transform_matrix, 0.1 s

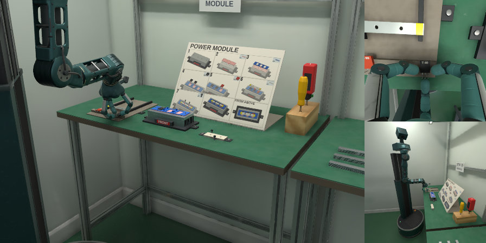R 234 250 816, 11 12 -99, 27 -96 -9, 28, tips 0 -23 137, 19 11 137, -19 11 137. Base. Camera 159 -1182 1303, 22 91 -34, 97 -24 -1
matrix: 0.956 0.268 0.114 0.234 0.255 -0.959 0.123 0.250 0.142 -0.089 -0.986 0.816; gripper: 0.028; thumb: 0.000 -0.023 0.137; index: 0.019 0.011 0.137; middle: -0.019 0.011 0.137
base: 0.000 0.000 0.000

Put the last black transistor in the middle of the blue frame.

matrix: 0.957 0.268 0.114 0.233 0.254 -0.959 0.124 0.250 0.143 -0.089 -0.986 0.813; gripper: 0.027
base: 0.000 0.000 -0.001
